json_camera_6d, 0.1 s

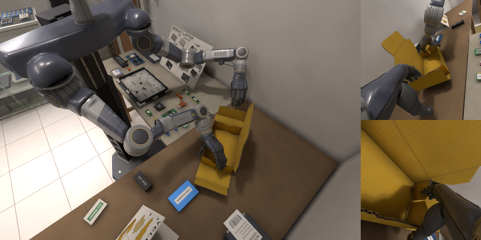R 145 187 811, -18 88 44, 82 38 -43, 96, tips 13 -14 121, 23 106 124, 1 111 124, -12 103 122, -28 102 103. L 287 -113 932, -2 78 62, 15 -62 77, 81, tips 16 1 124, 21 -95 125, 4 -95 125, -13 -95 122, -27 -88 109. Base. Camera 805, -2 -62 -78
{"right": {"position": [0.145, 0.187, 0.811], "rotation": [0.549, -0.278, 0.789, 0.816, 0.382, -0.433], "gripper": 0.096, "thumb": [0.013, -0.014, 0.121], "index": [0.023, 0.106, 0.124], "middle": [0.001, 0.111, 0.124], "ring": [-0.012, 0.103, 0.122], "little": [-0.028, 0.102, 0.103]}, "left": {"position": [0.287, -0.113, 0.932], "rotation": [-0.989, -0.104, 0.106, 0.148, -0.616, 0.774], "gripper": 0.081, "thumb": [0.016, 0.001, 0.124], "index": [0.021, -0.095, 0.125], "middle": [0.004, -0.095, 0.125], "ring": [-0.013, -0.095, 0.122], "little": [-0.027, -0.088, 0.109]}, "base": [0.000, 0.000, 0.000]}

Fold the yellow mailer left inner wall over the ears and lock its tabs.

{"right": {"position": [0.145, 0.190, 0.813], "rotation": [0.547, -0.274, 0.791, 0.815, 0.389, -0.429], "gripper": 0.096, "thumb": [0.015, -0.013, 0.122], "index": [0.021, 0.107, 0.123], "middle": [0.004, 0.108, 0.125], "ring": [-0.012, 0.103, 0.122], "little": [-0.028, 0.102, 0.104]}, "left": {"position": [0.287, -0.108, 0.938], "rotation": [-0.992, -0.089, 0.092, 0.127, -0.618, 0.775], "gripper": 0.065, "thumb": [0.015, -0.007, 0.124], "index": [0.021, -0.089, 0.125], "middle": [0.004, -0.088, 0.125], "ring": [-0.013, -0.086, 0.122], "little": [-0.028, -0.088, 0.109]}, "base": [0.000, 0.000, 0.000]}
